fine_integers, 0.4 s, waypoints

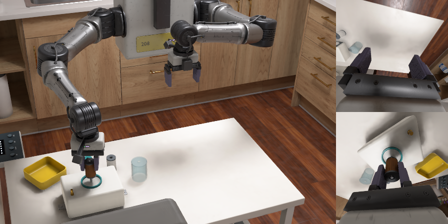R 656 -429 146, 0 0 -100, -30 -95 0, 30. L 446 -44 269, 0 0 -100, 0 100 0, 94. Camera 1834 -619 1064, -80 30 -53, 35 94 1
65594,-42919,14566,31039,-4746,43,3047,44623,-4375,26908,15,-31405,1,9400

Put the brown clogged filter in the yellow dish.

64746,-43632,22505,31026,-4767,23,2565,44656,-4410,26922,14,-31410,4,9400
